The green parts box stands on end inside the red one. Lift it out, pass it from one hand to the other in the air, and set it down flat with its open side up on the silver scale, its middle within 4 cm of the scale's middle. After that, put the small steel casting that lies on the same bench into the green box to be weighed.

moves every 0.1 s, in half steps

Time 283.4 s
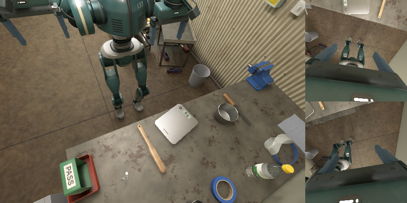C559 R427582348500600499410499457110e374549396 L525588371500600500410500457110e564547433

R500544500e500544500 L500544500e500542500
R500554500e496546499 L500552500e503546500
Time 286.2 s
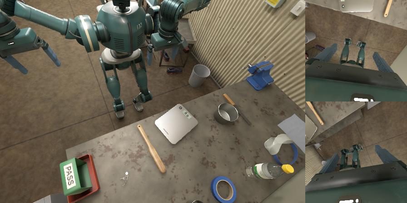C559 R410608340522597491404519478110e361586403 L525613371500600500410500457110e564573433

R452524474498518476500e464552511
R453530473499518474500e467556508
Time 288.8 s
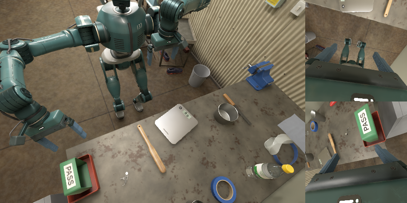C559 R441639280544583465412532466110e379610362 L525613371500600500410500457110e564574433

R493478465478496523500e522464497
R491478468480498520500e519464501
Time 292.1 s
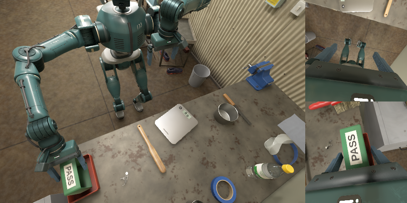C559 R441660257525581447409500458085e394611354 L525613371500600500410500457110e564573433

R500500500500500500460
R500500500500500500460
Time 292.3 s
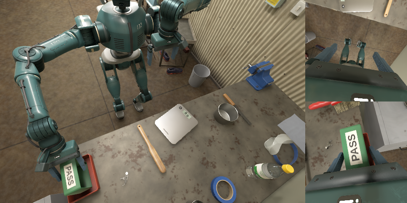C559 R441660257525581447409500458073e394611354 L525613371500600500410500457110e564573433

R500500500500500500460
R500500500500500500460
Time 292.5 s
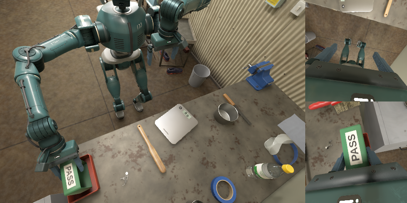C559 R441660257525581447409500458055e394611354 L525613371500600500410500457110e564573433

R500500500500500500460
R500500500500500500490
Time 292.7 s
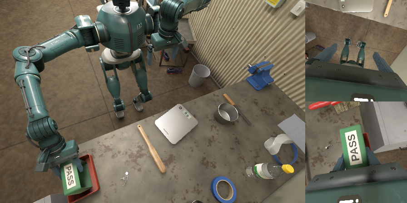C559 R441660257525581447409500458054e394611354 L525613371500600500410500457110e564573433

R500500500500500500490
R500500500500500500490
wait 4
R500488500
R500472500
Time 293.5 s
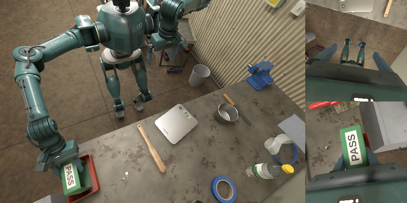C559 R441660257525581447409500458054e394611354 L525613371500600500410500457110e564574433

R503444502
R506426505
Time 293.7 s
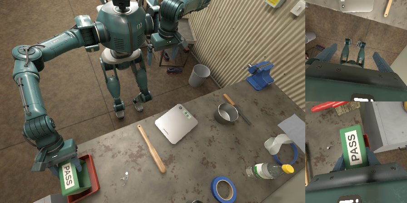C559 R441657258525581447409500458054e394609354 L525613371500600500410500457110e564574433

R519420514501500498500
R534430525504500495500
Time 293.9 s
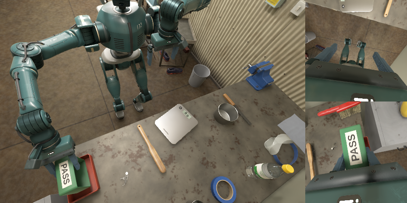C559 R443646259525581447409501458054e395606355 L525613371500600500410500457110e564573433

R553448537507500488500e504472508
R564468545509500482500e498480509 L501500498500500500460
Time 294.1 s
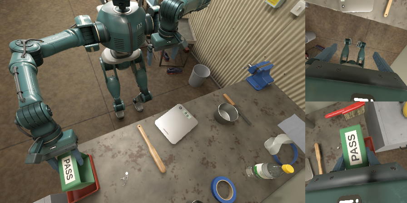C559 R448640263529581449410505458054e395604355 L525613371500600500410500457110e564573433

R570484550511500476500e492492507 L506502492499500502460
R572492551513500472500e490502503 L513506480498500506460
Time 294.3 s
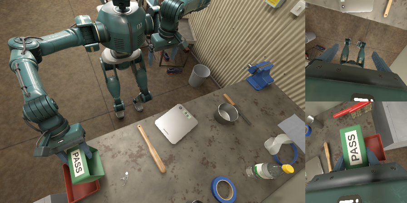C559 R456638268535580452410514458054e395602356 L525613370500600499410500457097e564574433

R570496550513500472500e490504503 L526510462494500511460
R570500550513500472500e492506501 L536516445493500512460
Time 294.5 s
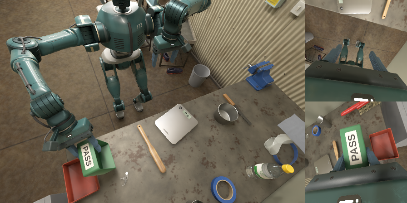C559 R463638273544578455412526459054e394603356 L528614367496600498410496457079e565576431

R570500550514498471500e493508500 L541518438494500515465
R569500548514498471500 L540520435492500517500
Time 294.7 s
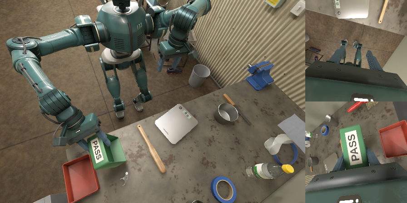C559 R471638278552575460416537461054e393603356 L532616360491599496410490457061e567579429

R567500550513500472500 L542522434490500517500
R569500551513500472500 L540524433491500516500
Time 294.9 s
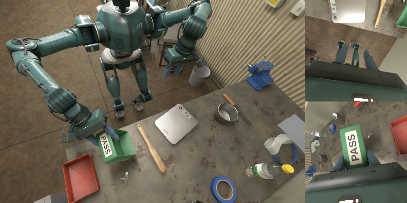C559 R477638282558572462419545462054e392605356 L535618355486599493411484457048e568583426

R569502548513500472500 L537526433492500517500
R569502548514500471500e504510495 L534528433492500517500
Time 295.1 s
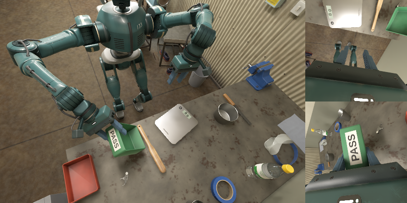C559 R486638289567566466426557465054e392606356 L540621346478597490412476458044e568588422

R569502548514500471500e502508497 L534532433491500516500
R567502550513500472500e508510493 L529536434491500516500
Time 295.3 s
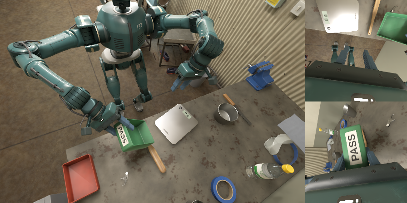C559 R493638294574560469432567469054e393607355 L544624339472595487414469459044e567593417

R567502550513498472500e508512493 L523542435491500516500
R567504547513498472500 L515548439491500516500
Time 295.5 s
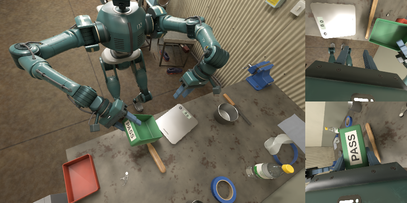C559 R501639299580554472440574472054e394608355 L547629332466593485416463460044e564598412

R562502544512500474500 L505552446491500516500
R555502541512500477500 L495552456492500514500
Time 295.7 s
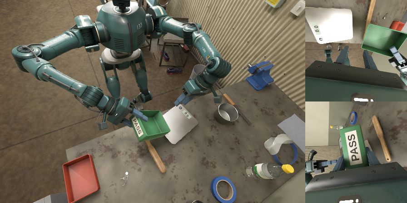C559 R506639303583549474445580474054e395610354 L548633327462591482418458461044e561603408

R540500530509500482500 L490542470494500511500
R524502518506500489500 L490528483497500508500
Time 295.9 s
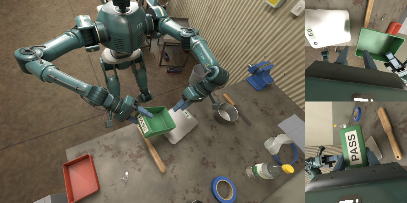C559 R512639307588542477453586478054e397611353 L547639322457588480420452463044e559607406

R511500508 L494514491
R502498504501500498500
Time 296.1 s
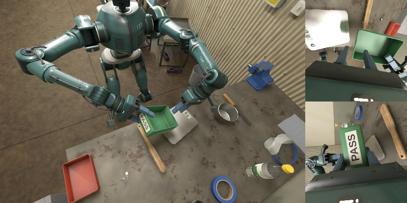C559 R514639308588541477455587479054e397611352 L546641321455587480421451463044e559609405

hold
hold
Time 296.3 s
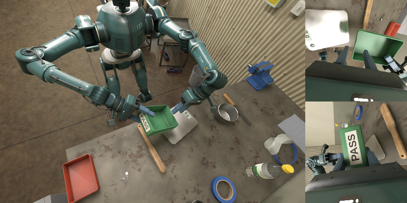C559 R514639308589540477455587479054e397611352 L546641321455587480421451463044e558609405

R500500500 L496512502
L490528500
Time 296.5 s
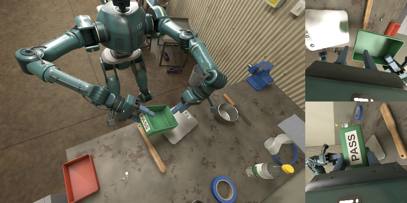C559 R514639308589540477455587479054e397611352 L546642321455587480421451463044e560609405

L482544497502498501500
L475552494
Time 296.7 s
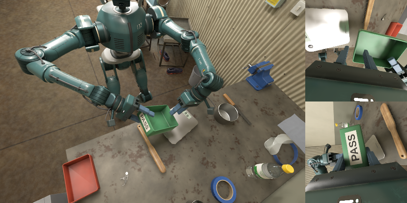C559 R514639308589540477455587479054e397611352 L544646321455587480421451462044e561611406

L473552493
L478544493
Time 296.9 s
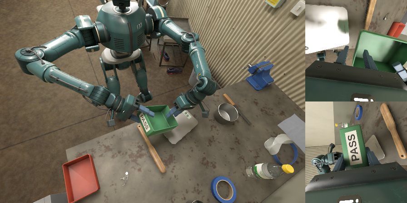C559 R514639308589540477455587479054e397611352 L541652320455587480422451462044e562613406

L485532494
L489520494
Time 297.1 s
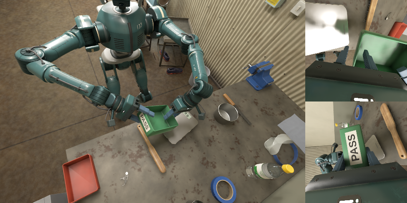C559 R514639308588540477455587479054e397611352 L539656319455587480422451462044e562615405

hold
hold
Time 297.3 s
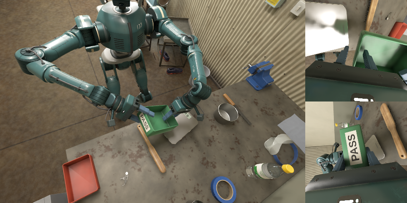C559 R514639308589540477455587479054e397611352 L538657319455587480422451462044e562615405

hold
R500500500 L500500500500500500460
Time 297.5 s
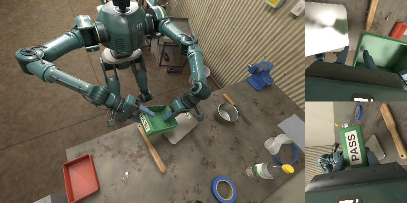C559 R514639308589540477455587479054e397611352 L538657319455587480422451462044e562615405

L500500500500500500460
L500500500500500500460
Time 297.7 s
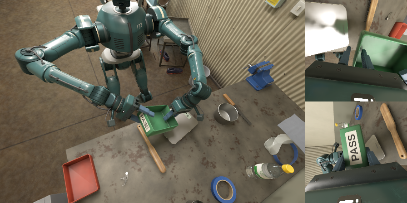C559 R514639308589540477455587479054e397611352 L539657319455587480422451462032e562615405

hold
hold
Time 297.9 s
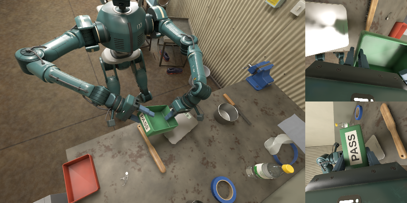C559 R514639308589540477455587479054e397611352 L539657319455587480422451462010e562615405

hold
hold
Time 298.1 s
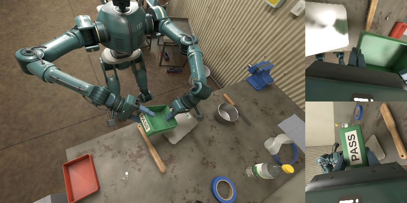C559 R514639308589540477455587479054e397611352 L538657319455587480422451462003e562615405

hold
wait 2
R500500500500500500521
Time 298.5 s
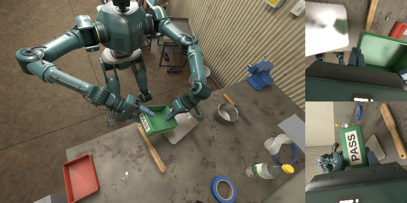C559 R514639308589540477455587479054e397611352 L538657319455587480422451462002e562615405

hold
hold
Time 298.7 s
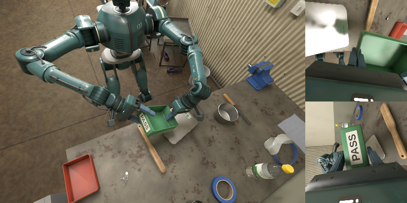C559 R514639308589540477455587479069e397611352 L539657319455587480422451462002e562615405

hold
hold
hold
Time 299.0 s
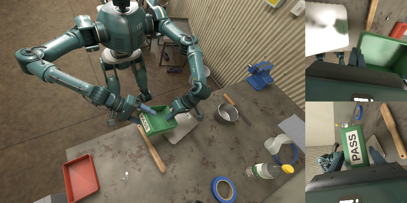C559 R514639308589540477455587479075e397611352 L539657319455587480422451462002e562615405

R493496502500500500510
R479490505
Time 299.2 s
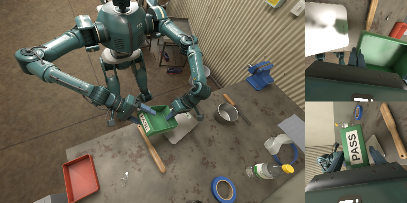C559 R514639308589540477455587479077e397611353 L539657319455587480422451462002e561615405

R461484506499500502462 L505500504
R445478504499502504500e456488522 L514504508502498497500
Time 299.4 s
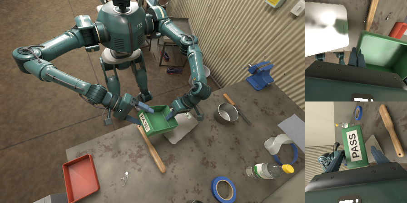C559 R509637309588541477455587479081e393611354 L539657319455587480422451462002e562615405

R445486487497506510500e467480521 L530508517507494490500
R459502462496510519500 L545512526510492483500e518480516
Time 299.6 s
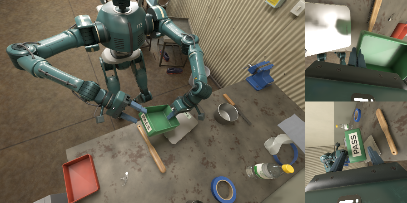C559 R503635308587543475452585479063e389609356 L542658321459589481421455459002e563614406

R472518440495516526500 L556520532513490480500e521478518
R482528430497518530500 L562524534514488478500
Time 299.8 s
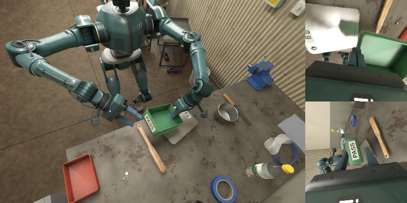C559 R500637302581551469443580481045e391606357 L547660324467593484419463454002e566612408

R486536425496518532500 L564526538515486476500
R486542428495520534500 L564528538513486475500
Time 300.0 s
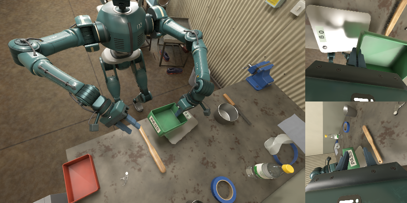C559 R498641294572559464433572484043e396603355 L554663328476596488419473448002e568611410

R485544429493520532500 L561534535515488476500
R486546432493520532500 L558540533515488476500
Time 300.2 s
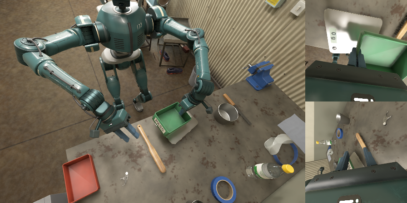C559 R497645287562567458423563488043e403601354 L561666332485599492419483443002e570610411

R485552436495518534500e564504485 L547546527514488478500
R486556442495518534500e563518482 L536550522511490481500
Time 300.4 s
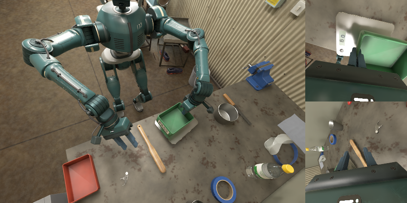C559 R495651280550573453416553492043e409601352 L566671335494600496421493439002e571611412

R486560445493520532500e565524483 L525550516507494488500
R487564450493520532500e566530484 L513548510503498492500
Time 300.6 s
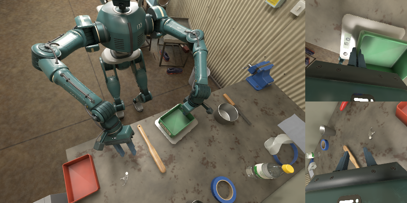C559 R494657274538577448410543498043e416604350 L569676337499600500423499437002e571612411

R488566456495518531500e567536487 L505540504
R489566462495518531500e569538491 L500532500
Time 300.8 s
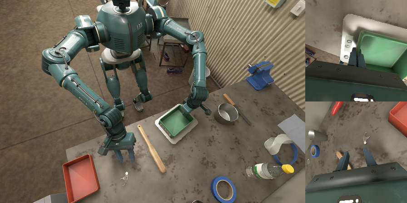C559 R492664269525580445405532503043e423608349 L570681337500600500423500437002e571614411

R490556470495516526500e562538494 L500524500
R494540481496510519500e542532497 L500518500
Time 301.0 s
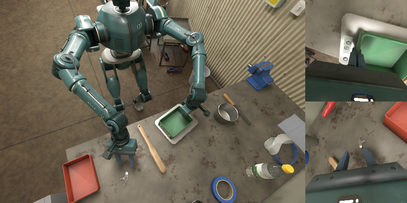C559 R491671266513581443403522509043e430612348 L570684337500600500423500437002e571615411

R496524489497506510500 L500510500
hold
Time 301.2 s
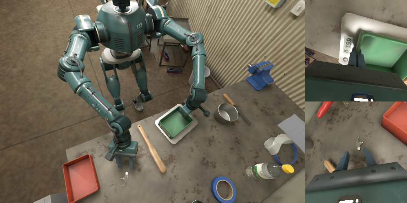C559 R490673265508581442402518511043e433614348 L570684337500600500423500437002e571616411

hold
hold
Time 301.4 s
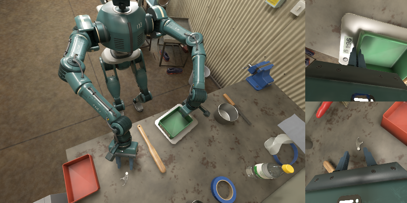C559 R490674264508581441402517511043e433614348 L570684337500600500423500437002e571616411

R501500498500500500487 L500506500
L500502500500500500523
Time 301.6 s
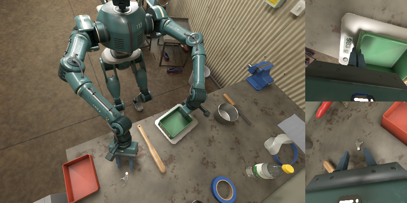C559 R490673264508581441402517511040e433614348 L570684337500600500423500437002e571616411

hold
L500500500
